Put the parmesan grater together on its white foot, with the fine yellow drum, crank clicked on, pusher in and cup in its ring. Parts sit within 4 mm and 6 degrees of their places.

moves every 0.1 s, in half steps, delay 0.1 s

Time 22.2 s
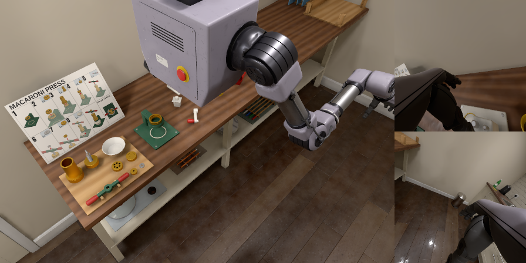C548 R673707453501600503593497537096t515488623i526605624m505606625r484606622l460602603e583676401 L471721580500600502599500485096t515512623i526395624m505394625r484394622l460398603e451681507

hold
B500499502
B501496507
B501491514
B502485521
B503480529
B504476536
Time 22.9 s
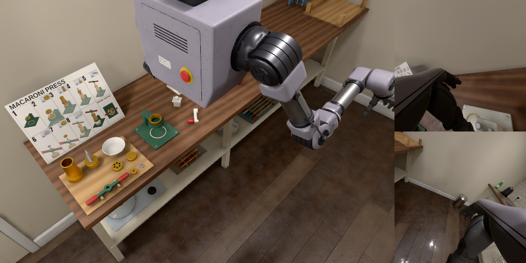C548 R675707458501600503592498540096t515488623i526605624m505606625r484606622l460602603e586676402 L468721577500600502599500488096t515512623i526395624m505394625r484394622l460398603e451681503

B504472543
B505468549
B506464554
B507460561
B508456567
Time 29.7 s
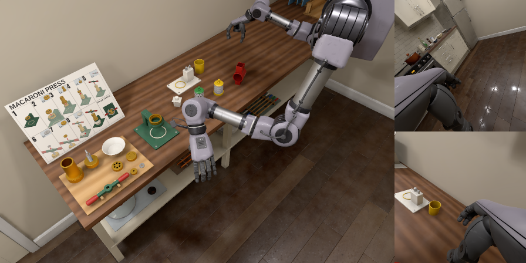C548 R547714606488597481418501557062t515508624i524585626m505585625r489540566l473537560e640683559 L493721402498600499480500598096t515512623i526395624m505394625r484394622l460398603e568681409

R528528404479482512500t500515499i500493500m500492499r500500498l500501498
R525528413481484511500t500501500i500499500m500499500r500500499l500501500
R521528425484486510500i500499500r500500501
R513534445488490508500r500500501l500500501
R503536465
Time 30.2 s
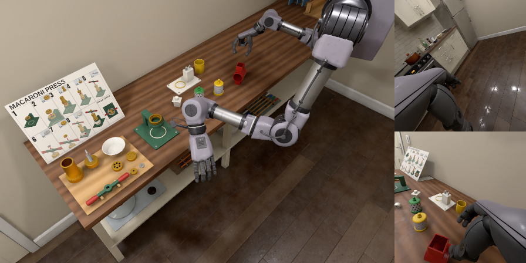C548 R553720582482591464410500544053t515514624i524583625m505582625r489540565l473538559e654685548 L493721402498600499480500598096t515512623i526395624m505394625r484394622l460398603e568681409

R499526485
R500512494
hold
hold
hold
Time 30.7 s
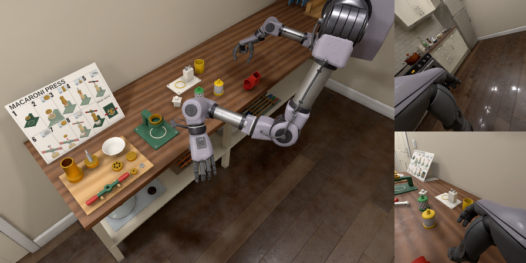C548 R554726577481590461410500543056t515511624i524582625m505582625r489540566l473538560e655686544 L492721402498600500480500598096t515512623i526395624m505394625r484394622l460398603e568681409

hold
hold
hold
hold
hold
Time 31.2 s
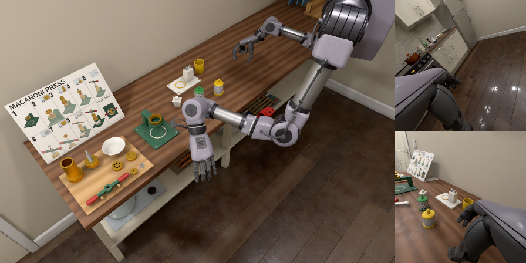C548 R554726577481590461410500543056t515511624i524582625m505582625r489540566l473538560e655686544 L492721402498600500480500598096t515512623i526395624m505394625r484394622l460398603e568681409

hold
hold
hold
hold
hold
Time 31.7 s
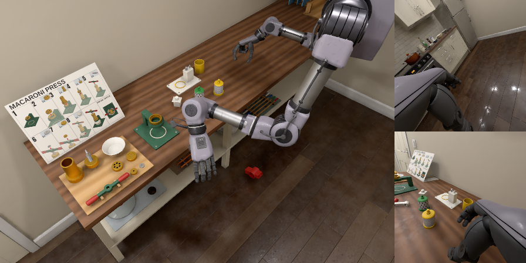C548 R554726577481590461410500543056t515511624i524582625m505582625r489540566l473538560e655686544 L492721402498600499480500598096t515512623i526395624m505394625r484394622l460398603e568681409

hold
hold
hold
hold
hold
